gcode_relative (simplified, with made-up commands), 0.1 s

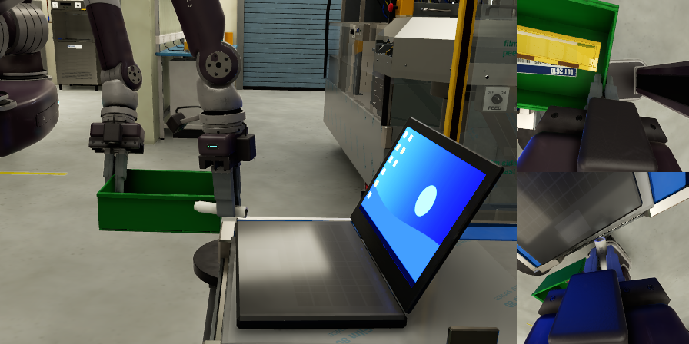R 445 -280 921, 7 -3 -100, -50 -87 -1, 17. L 259 -67 893, -9 -46 -88, -98 20 0, 8. Camera 311 -1056 1206, 22 94 -28, 98 -22 2

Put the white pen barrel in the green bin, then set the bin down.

T1 G91 G1 X-5.3 Y20.3 Z8.3 A-0.2 B-0.1 C2.0 S14.7
T2 G91 G1 X0.0 Y0.0 Z0.0 A0.0 B0.0 C0.0 S6.1
